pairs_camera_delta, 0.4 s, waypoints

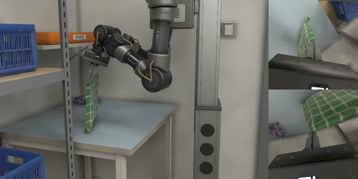R -214 -115 1670, -51 85 10, -13 3 -99, 2. L -199 -58 1408, -34 89 31, -93 -28 -23, 2. Base. Camera 1236, -1 -98 -18

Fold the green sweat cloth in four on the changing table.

R: position x=+41 y=+31 z=+10 rotation rx=-1.6 ry=+4.9 rz=-4.7 grip=-1 | L: position x=+41 y=+30 z=+9 rotation rx=-0.6 ry=+1.6 rz=-4.4 grip=+1
